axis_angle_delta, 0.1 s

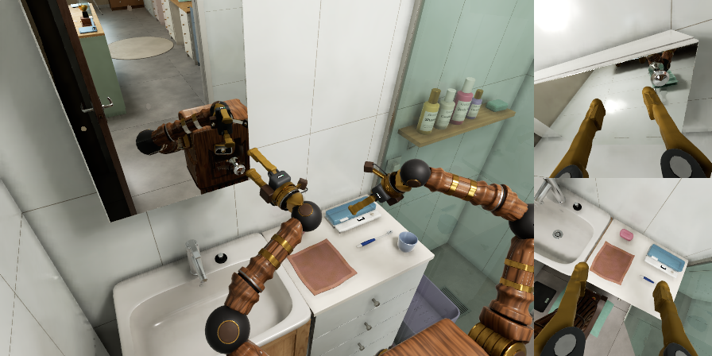R 491 -170 1211, 54 15 -83, 26 -97 -1, 100. L 602 147 1382, 96 21 17, 16 4 -99, 60. Camera -83 440 1923, 71 -34 -62, -44 -90 -1

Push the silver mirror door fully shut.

right position: 0.0 0.0 0.0
left position: -1.5 0.0 0.1; rotation: -0.93 0.36 -0.01 0.5; gripper: 9.3
